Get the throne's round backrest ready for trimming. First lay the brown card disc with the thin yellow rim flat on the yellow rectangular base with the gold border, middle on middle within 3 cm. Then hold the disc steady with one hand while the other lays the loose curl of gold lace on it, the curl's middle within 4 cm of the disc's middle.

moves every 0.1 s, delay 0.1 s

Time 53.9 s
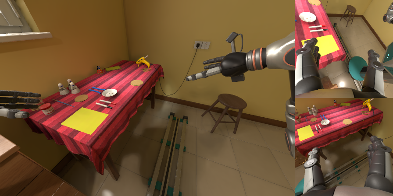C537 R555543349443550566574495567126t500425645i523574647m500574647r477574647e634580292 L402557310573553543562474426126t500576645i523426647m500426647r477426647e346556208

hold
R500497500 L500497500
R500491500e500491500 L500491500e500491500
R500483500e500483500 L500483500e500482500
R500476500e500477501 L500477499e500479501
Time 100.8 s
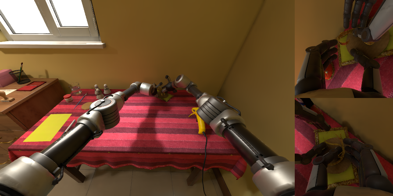C537 R536622440459569559574488567011t500484644i523510646m500513647r477508645e569574324 L518621437532555577546562437034t500526645i523475646m500475647r477475647e459575321

Rm500507500r500517501
Rm500503500r500508500
Rt500499500r500501500
R501495501r500497500
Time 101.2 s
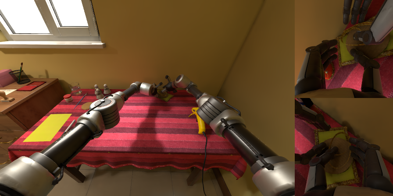C537 R536622440459569559574488567028t500476645i523521647m500522647r477526646e569575324 L518621437532555577546562437034t500526645i523475646m500475647r477475647e459575321

R504488500
R508480499
R512474496r500499500 Lt500506501
R517470492
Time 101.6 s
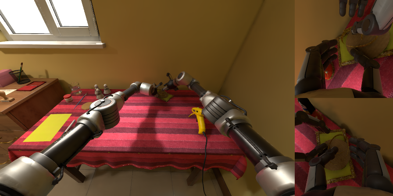C537 R539615439459569559574487566028t500476645i523522647m500522647r477523646e574574323 L518621437532555577546562437034t500526645i523475646m500475647r477475647e459575321

R522470488
R524474485
R524478484
R522482485 L495500498
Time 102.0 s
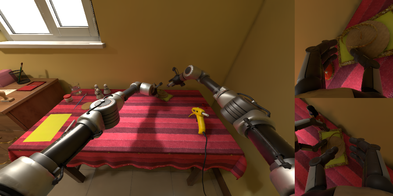C537 R548602434459569559574487566028t500476645i523522647m500522647r477523646e592572320 L518621437532555577546562437033t500526644i523475646m500475647r477475647e459575321

R519484487 L488495495
R515486490 L480489492t500506501
R512488492 L475481488t500502501
R508493494 L474474487t500497500
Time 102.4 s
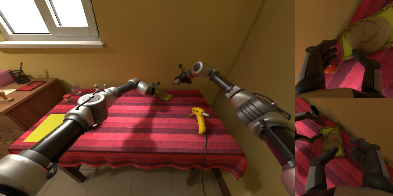C537 R555596428459569559574487566028t500476645i523522647m500522647r477523646e604570316 L513619435532555578546563437038t500531646i523475646m500475647r477475647e447571324

R504497498 L477469489499500500500t500495499
L482469491
L484472492
L486476494
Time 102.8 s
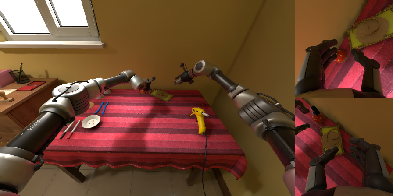C537 R557594427459569559574488566028t500476645i523522647m500522647r477523646e606569315 L503605429532555578546562437035t500528645i523475646m500475647r477475647e429560325

L489481495
L494488497
R500501500
hold
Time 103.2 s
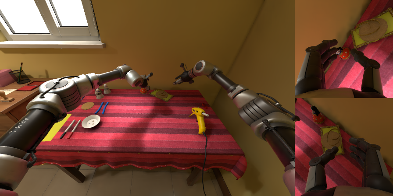C537 R557594427459569559574488567028t500476645i523522647m500522647r477523646e606569315 L499598428532555577546562437034t500527645i523475646m500475647r477475647e423555324

L500500500
hold
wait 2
R500499499
hold
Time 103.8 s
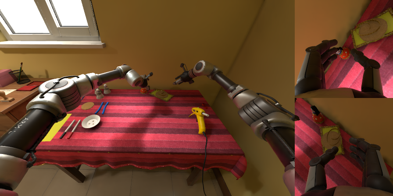C537 R557594427459569559574488567028t500476645i523522647m500522647r477523646e606569315 L499598427532555577546562437034t500527645i523475646m500475647r477475647e422555324

hold
hold
hold
hold
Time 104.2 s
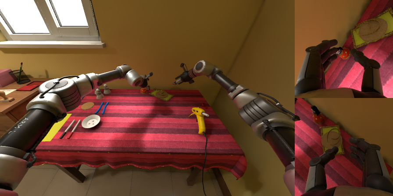C537 R557594427459569559574488567028t500476645i523522647m500522647r477523646e606569315 L499598427532555577546562437034t500527645i523475646m500475647r477475647e422555324

hold
hold
hold
hold
